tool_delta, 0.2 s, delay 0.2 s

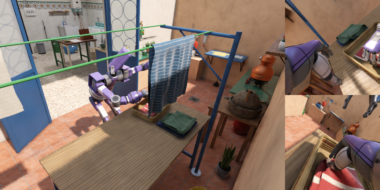R 142 959 1543, 18 96 21, 64 -28 72, 13, tips 15 32 125, 20 60 125, 4 60 125, -13 60 121. L 232 793 1668, 16 97 -21, -60 26 76, 80, tips 15 1 125, 21 -94 126, 4 -94 126, -13 -94 122. Base. Camera 995, 2 50 87, 100 -4 0

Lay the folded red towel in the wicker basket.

R500501500500500500507t500497500i500504500m500504500r500504500 L500500500500500500499t500500500i500500500m500500500r500500500 B500500500
